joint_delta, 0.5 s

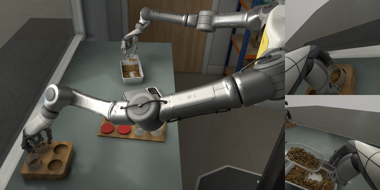R joints 52 43 -31 55 96 -67 -15, 771 -305 99, -24 45 -86, 88 47 1, 15, tips 16 35 134, 26 67 135, 6 66 135, -11 47 60. L joints 60 28 -44 37 22 -71 79, 846 419 61, 0 0 -100, -55 -83 0, 49, tips 13 -17 134, 26 -82 135, 7 -82 136, -11 -46 60. Torso joints 726. Base. Camera 210 950 863, 29 -74 -61, -93 -36 0

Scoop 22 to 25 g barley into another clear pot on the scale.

R500500500499500500500486t501524491i498486495m500489495r500499500 L500500500500500500500517t499507500i500491500m500490500r500502508 B500500500
